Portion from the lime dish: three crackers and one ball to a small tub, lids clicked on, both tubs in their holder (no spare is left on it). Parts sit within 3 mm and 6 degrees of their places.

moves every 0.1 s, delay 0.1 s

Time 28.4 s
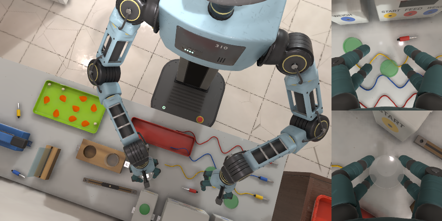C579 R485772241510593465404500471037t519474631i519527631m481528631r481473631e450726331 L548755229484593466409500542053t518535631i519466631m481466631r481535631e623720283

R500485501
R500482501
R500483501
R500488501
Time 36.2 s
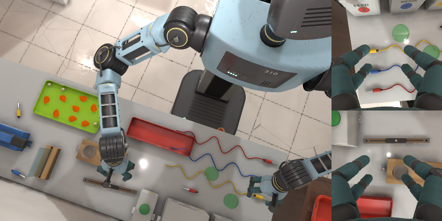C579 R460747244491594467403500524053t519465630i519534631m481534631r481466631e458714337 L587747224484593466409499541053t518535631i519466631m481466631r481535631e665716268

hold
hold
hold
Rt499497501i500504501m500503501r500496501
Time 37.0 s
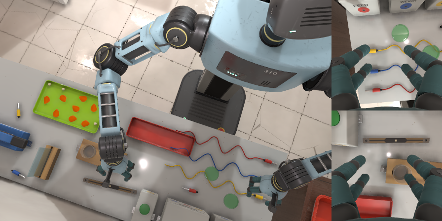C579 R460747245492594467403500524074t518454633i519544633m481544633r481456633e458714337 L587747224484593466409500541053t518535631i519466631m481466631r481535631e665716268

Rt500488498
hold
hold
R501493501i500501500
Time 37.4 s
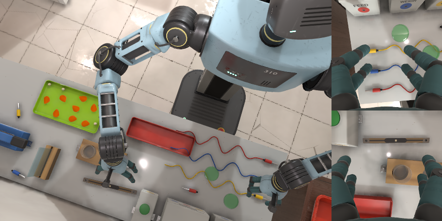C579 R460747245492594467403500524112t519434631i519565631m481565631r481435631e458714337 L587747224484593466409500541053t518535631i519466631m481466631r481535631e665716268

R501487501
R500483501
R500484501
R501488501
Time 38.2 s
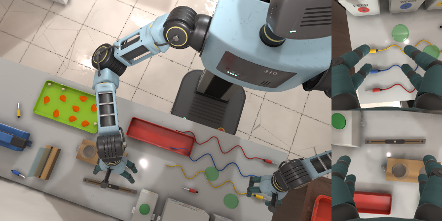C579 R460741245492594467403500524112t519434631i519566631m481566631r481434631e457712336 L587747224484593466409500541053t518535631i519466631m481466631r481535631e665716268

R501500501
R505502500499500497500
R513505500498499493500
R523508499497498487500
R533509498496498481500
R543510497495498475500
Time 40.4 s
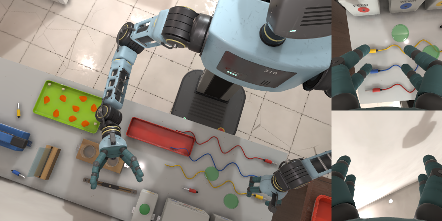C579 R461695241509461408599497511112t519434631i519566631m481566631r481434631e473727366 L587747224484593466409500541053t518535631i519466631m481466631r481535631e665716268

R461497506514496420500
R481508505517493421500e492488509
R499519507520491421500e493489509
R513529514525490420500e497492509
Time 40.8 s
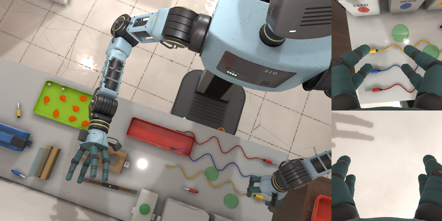C579 R447695243484485403552415505112t519434631i519566631m481566631r481434631e469722370 L587747224484593466409500541053t518535631i519466631m481466631r481535631e665716268

R517535526528494423500e501495512
R512539540531501430500e507499513
R501541552531510440500e512503515
R490541561531518449500e516506515
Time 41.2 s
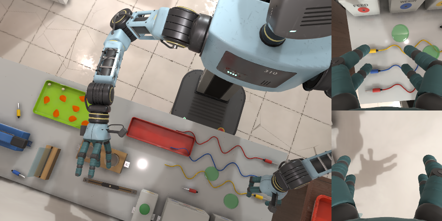C579 R451707250493525403473406478112t519434631i519566631m481566631r481434631e470721373 L587747224484593466409500541053t518535631i519466631m481466631r481535631e665716268

R482541568530524456500e519507515
R480538572529528462500e520507514
R482535574528530467500e520506513
R486531573526530472500e519505512
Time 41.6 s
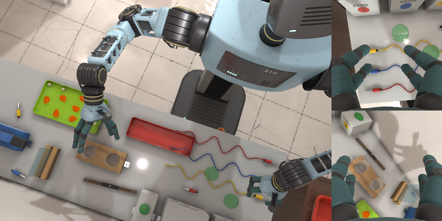C579 R446722273496560420421449465112t519434631i519566631m481566631r481434631e477724379 L587747224484593466409500541053t518535631i519466631m481466631r481535631e665716268

R490526568523528476500e517503511
R494521561520525479500e514502510
R498515552517522483500e511501508
R500511542514518487500e508501506
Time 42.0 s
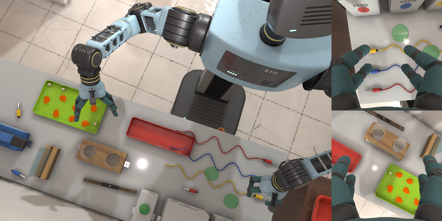C579 R443732298496581442402486487112t519434631i519566631m481566631r481434631e485725383 L587747224484593466409500541053t518535631i519466631m481466631r481535631e665716268

R501508531510513491500
R500505520507508495500
hold
hold
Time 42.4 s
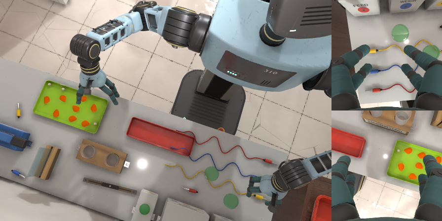C579 R443736311498589454400500504112t519434631i519566631m481566631r481434631e487726385 L587747224484593466409500541053t518535631i519466631m481466631r481535631e665716268

hold
hold
R499503500t500506500i500494500m500494500r500506500
R498506500t500512500i500488500m500488500r500512500
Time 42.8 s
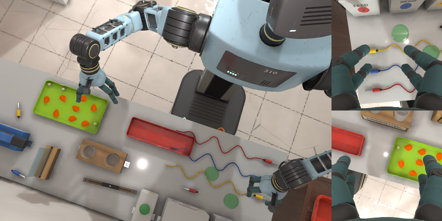C579 R443736311498589455400500505112t519434631i519566631m481566631r481434631e487726385 L587747224484593466409500541053t518535631i519466631m481466631r481535631e665716268

R497508499t500512500r500512500
R497509499t500512500i500489500m500489500r500511500
R497509499t500512500i500489500m500489500r500511500
R497509499t500512495i500489499m500489499r500511498
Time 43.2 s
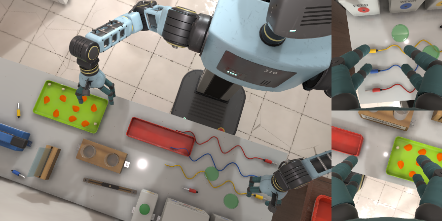C579 R441739310498589455400500504089t519449631i519553631m481553631r481447631e488726385 L587747224484593466409500541053t518535631i519466631m481466631r481535631e665716268

R496511499t500512488i500489494m500489494r500511493
R494514498t500516482i500489488m500489488r500512487
R494516497t500514485i500484483m500484483r500516483
R494516497t500511489i500486484m500486484r500514485
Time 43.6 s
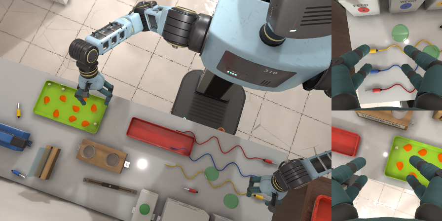C579 R440743310498589455400500504057t519467618i519540625m481540625r481461624e488726385 L587747224484593466409500541053t518535631i519466631m481466631r481535631e665716268

R493516498t500509494i500489488m500489488r500511489
R493516498t500507497i500491492m500491492r500509493
R493516498t500502498i500492496m500492496r500508496
R494516497t500503499i500497498m500498498r500502498
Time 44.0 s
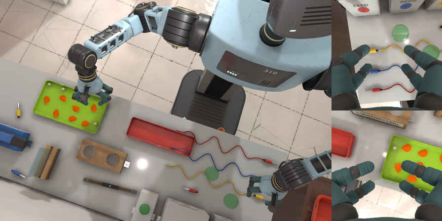C579 R437749308498589455400500504032t519478610i519526611m481526611r481475611e488727384 L587747224484593466409500541053t518535631i519466631m481466631r481535631e665716268

R494516497i500497499m500498499r500503499
R494517497i500498498m500498498r500502498
R493516498t500503498i500495497m500494497r500506497
R493516498t500500501i500498500m500498500r500501500
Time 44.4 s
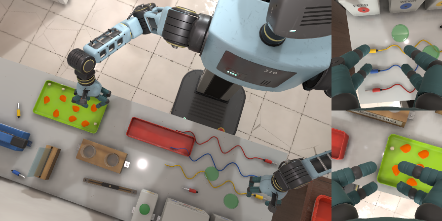C579 R435755307498589455400500504027t519479609i519522609m481523609r481478609e488728383 L587747224484593466409500541053t518535631i519466631m481466631r481535631e665716268

R493516498t500499501
R494516497t500499501
R494516497
R494516497
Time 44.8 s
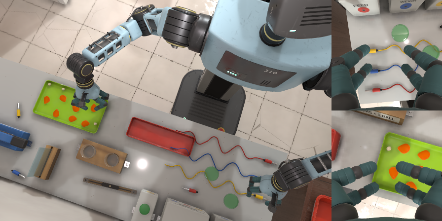C579 R432762306498589455400500504025t519480609i519520609m481521609r481480609e487729381 L587747224484593466409500541053t518535631i519466631m481466631r481535631e665716268

R494516497
R494515498
R495513499
R496510499
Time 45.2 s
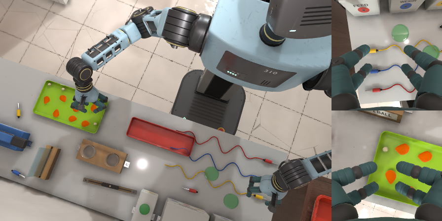C579 R430767305498589455400500504025t519480609i519520609m481521609r481479609e487729380 L587747224484593466409500541053t518535631i519466631m481466631r481535631e665716268

R497508499
R497507498
R497508499
R498507499
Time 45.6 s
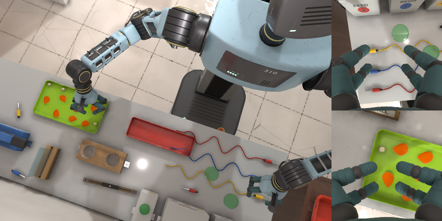C579 R428770304498589455400500504025t519480609i519520609m481521609r481479609e486730379 L587747224484593466409500541053t518535631i519466631m481466631r481535631e665716268

R498505500
hold
hold
hold
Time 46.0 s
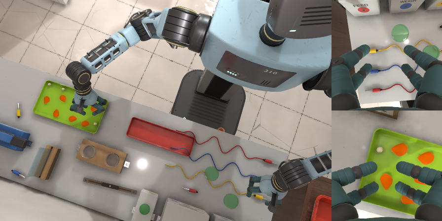C579 R427773304498589455400500504025t519480609i519520609m481521609r481479609e486730378 L587747224484593466409500541053t518535631i519466631m481466631r481535631e665716268

R502508501500501500500
R502517501
R502520501
R501517501
R501513501
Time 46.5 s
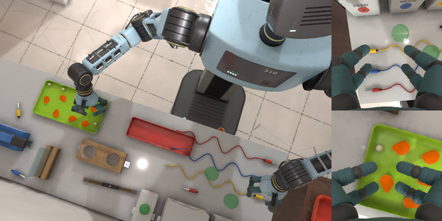C579 R427777304498589455400500505025t519480609i519520609m481521609r481479609e487731378 L587747224484593466409500541053t518535631i519466631m481466631r481535631e665716268

R501511501
R501507501
hold
hold
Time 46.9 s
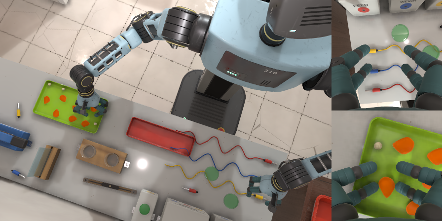C579 R427782304498589455400500505025t519480609i519520609m481521609r481479609e488731377 L587747224484593466409500541053t518535631i519466631m481466631r481535631e665716268

R501500500499500500500t500505500i500495500m500495500r500505500
R501500500498499500500
R500500501499499500500t500505500i500495500
R500500501500500500500t500505500i500495500m500500501r500500501
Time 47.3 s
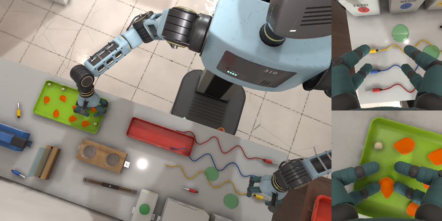C579 R427782304498589454400500505017t519484609i519517609m481517609r481483609e488732377 L587747224484593466409500541053t518535631i519466631m481466631r481535631e665716268

Rt500505500i500495500m500501500r500499500
Rt500501499i500498499m500498499r500503499
hold
R501499500t500500499i500499499m500495499r500505499
R501497500m500495499
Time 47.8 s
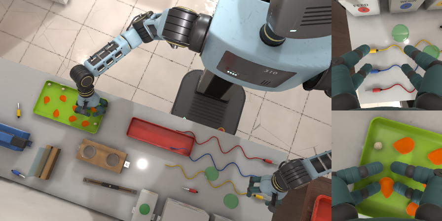C579 R427782304498589454400500505010t519487608i519513608m481517609r481483609e488731377 L587747224484593466409500541053t518535631i519466631m481466631r481535631e665716268

R501494501
R500489501t500501500
R500483501
R500479500
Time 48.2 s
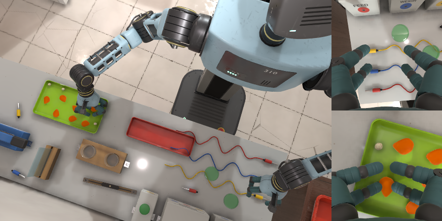C579 R427780304498589454400500505008t519488608i519512608m481515609r481485609e488731377 L587747224484593466409500541053t518535631i519466631m481466631r481535631e665716268

R501479500
R501486500
hold
hold
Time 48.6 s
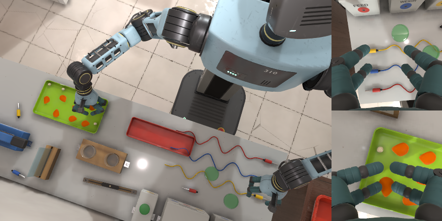C579 R427773304498589454400500505008t519488608i519512608m481515609r481485609e487730378 L587747224484593466409500541053t518535631i519466631m481466631r481535631e665716268

hold
R503488495
R506476488
R511465475500499500500
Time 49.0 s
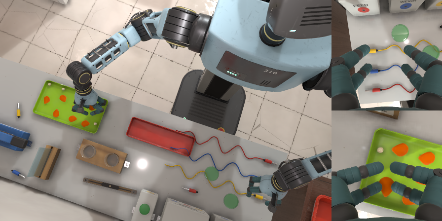C579 R428772303498589454400500505008t519488608i519512608m481515609r481485609e487730378 L587747224484593466409500541053t518535631i519466631m481466631r481535631e665716268

R516462465
R520466455
R523474449500499500500
R525484446
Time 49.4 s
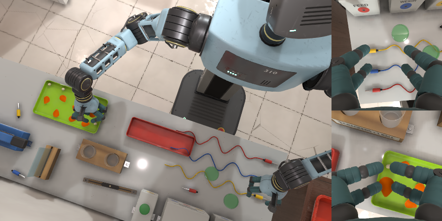C579 R432760292498589455400500504008t519488608i519512608m481515609r481485609e481730373 L587747224484593466409500541053t518535631i519466631m481466631r481535631e665716268

R526491444
R526496443
R526500442
R526505443499499500500
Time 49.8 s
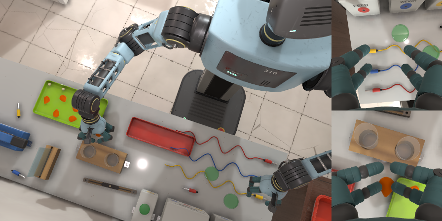C579 R441756272498589455400500504008t519488608i519512608m481515609r481485609e475730362 L587747224484593466409500541053t518535631i519466631m481466631r481535631e665716268

R524510446
R519515458
R514519471
R508521485
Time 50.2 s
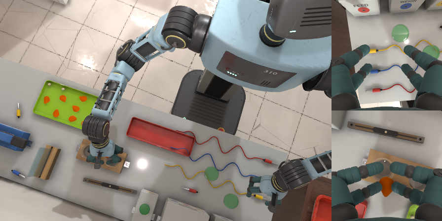C579 R450760252498589455400500503008t519488608i519512608m481515609r481485609e475732345 L587747224484593466409500541053t518535631i519466631m481466631r481535631e665716268

R504520494
R502513499
hold
R501502501500500500500
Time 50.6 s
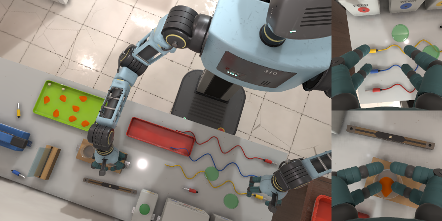C579 R451766249499589455400500503008t519488608i519512608m481515609r481485609e476733345 L587747224484593466409500541053t518535631i519466631m481466631r481535631e665716268

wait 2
R500499501
hold
Rt500498500i500501500m500499499r500501499
Rt500495501i500504501m500502500r500499500
Rt500493501i500506501m500504500r500497500
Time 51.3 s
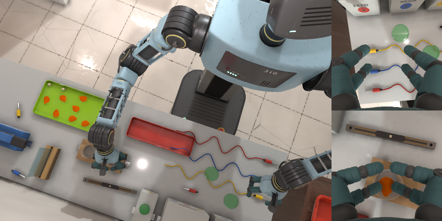C579 R451766249499589455400500503010t519487608i519513608m481515609r481485609e476733345 L587747224484593466409500541053t518535631i519466631m481466631r481535631e665716268

Ri500506501
hold
hold
hold
R493489506t500498500i500502500m500502500r500497500
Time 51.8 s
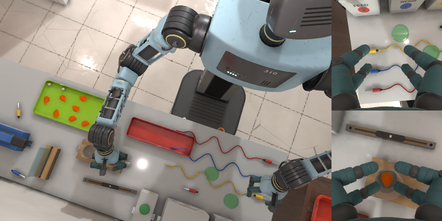C579 R451766249499589455400500503021t519481609i519518609m481518609r481482609e476733345 L587747224484593466409500541053t518535631i519466631m481466631r481535631e665716268

R484480514500499500500i500502500
R470476525499499500500r500498500
R459480534498498500500
R450486540
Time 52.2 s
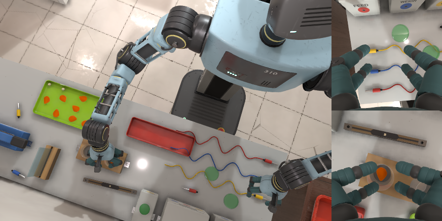C579 R446761253499589455400500502025t519480609i519520609m481520609r481480609e474731347 L587747224484593466409500541053t518535631i519466631m481466631r481535631e665716268

R447491542499498500500
R446495543499499500500
R446498542
R446500543
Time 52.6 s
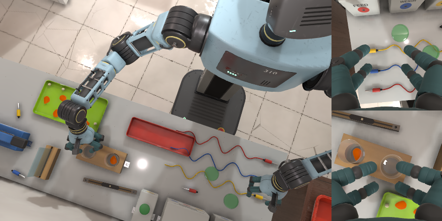C579 R428757267501588453400500500025t519479609i519520609m481520609r481480609e469727355 L587747224484593466409500541053t518535631i519466631m481466631r481535631e665716268

R447503543499499501500
R448508543
R448514542499499501500
R450522540499499501500
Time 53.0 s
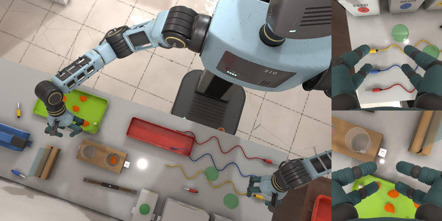C579 R408759282501587451400501498025t519479609i519520609m481520609r481480609e465722358 L587747224484593466409500541053t518535631i519466631m481466631r481535631e665716268

R454528537
R464531530500499501500
R475529522500499501500
R486520512
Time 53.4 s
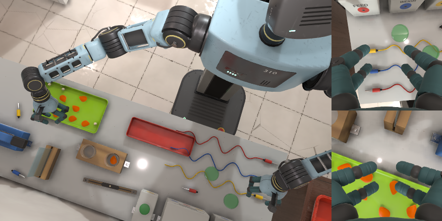C579 R390769296503586449400501496025t519479609i519520609m481520609r481480609e459716353 L587747224484593466409500541053t518535631i519466631m481466631r481535631e665716268

hold
hold
hold
hold
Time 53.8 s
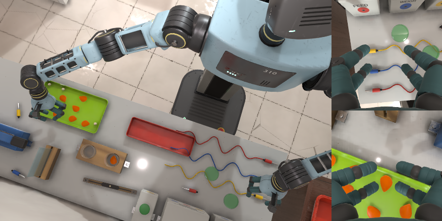C579 R388773298502586449400500496025t519479609i519520609m481520609r481480609e458715351 L587747224484593466409500541053t518535631i519466631m481466631r481535631e665716268

hold
hold
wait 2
R503509501
R504518502
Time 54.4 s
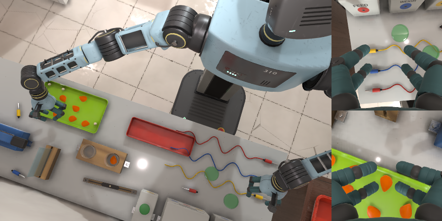C579 R388774298502586450400500496025t519479609i519520609m481520609r481480609e458715351 L587747224484593466409500541053t518535631i519466631m481466631r481535631e665716268

R503522502
R502518501t500505500i500495500m500495500r500505500
R501511501
R501505501499501500500t500505500i500495500m500495500r500505500
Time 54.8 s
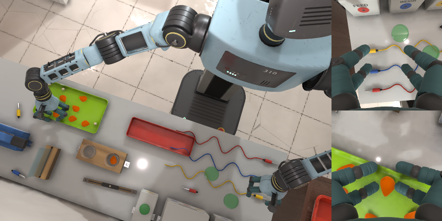C579 R389780298502586450400500496022t519481609i519519609m481519609r481481609e459715349 L587747224484593466409500541053t518535631i519466631m481466631r481535631e665716268

Rt500505500i500495500m500495500r500505500
R502500501501500500500t500502500i500499500m500499500r500501500
Rt500501499i500498498m500497498r500503498
R501501500t500501499i500497498m500496498r500504498
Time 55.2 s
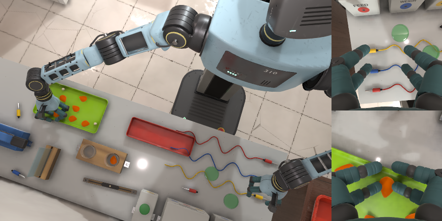C579 R389781298502586450400500496012t519486609i519514609m481516609r481485610e459715348 L587747224484593466409500541053t518535631i519466631m481466631r481535631e665716268

hold
R501500501
R501498501i500499500
R501495500
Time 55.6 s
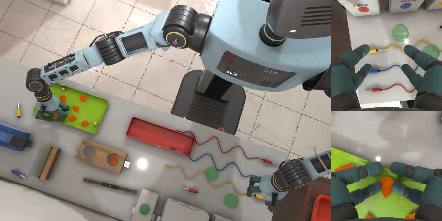C579 R389781298502587450400500496009t519487608i519512608m481515609r481485609e458715348 L587747224484593466409500541053t518535631i519466631m481466631r481535631e665716268

R501489500
R501482501
R501478501
R502478501
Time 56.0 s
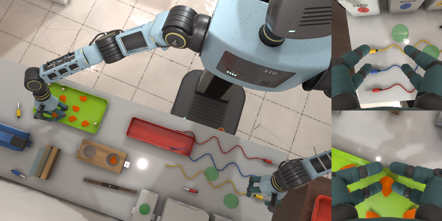C579 R388777298502587450400500496008t519487608i519511608m481515609r481485609e459715350 L587747224484593466409500541053t518535631i519466631m481466631r481535631e665716268

R502485500
hold
hold
hold
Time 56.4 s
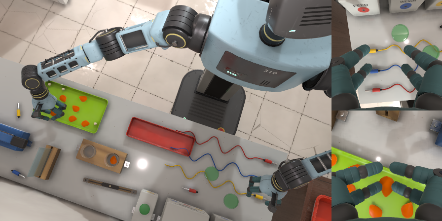C579 R389773298502587450400500496008t519487608i519511608m481515609r481485609e459715352 L587747224484593466409500541053t518535631i519466631m481466631r481535631e665716268

hold
R508487496
R516475489500498500500
R528466480500497500500e508506518
R539464472499496500500
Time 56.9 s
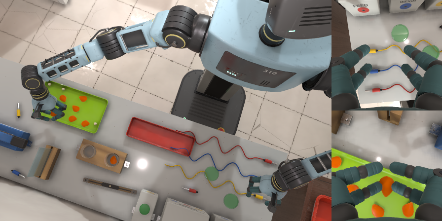C579 R390769296502587450400500496008t519487608i519511608m481515609r481485609e460716354 L587747224484593466409500541053t518535631i519466631m481466631r481535631e665716268

R547468466499496500500
R552475463499496499500
R554484460
R555490459499497499500
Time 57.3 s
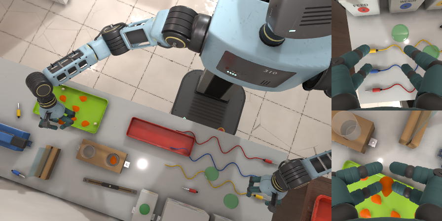C579 R405758285504587450400499492008t519487608i519511608m481515609r481485609e463720359 L587747224484593466409500541053t518535631i519466631m481466631r481535631e665716268

R555494459499497499500
R556497459499497499500
R556499459499497500500
R556501458499497500500
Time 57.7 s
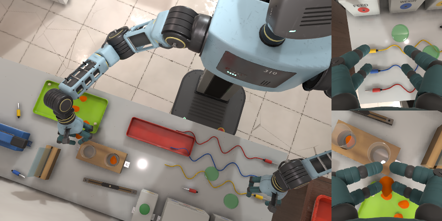C579 R424756271505587450401500489008t519487608i519511608m481515609r481485609e467724357 L587747224484593466409500541053t518535631i519466631m481466631r481535631e665716268

R555504458499496500500
R553508460499496499500
R545514466499496499500
R534519475
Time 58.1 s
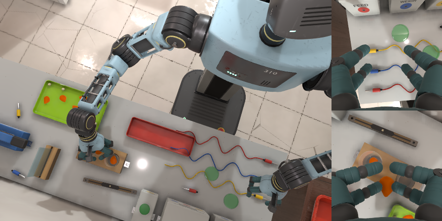C579 R445758255507587450401500485008t519487608i519511608m481515609r481485609e472729349 L587747224484593466409500541053t518535631i519466631m481466631r481535631e665716268

R521521485
R511520493
R504513498
hold
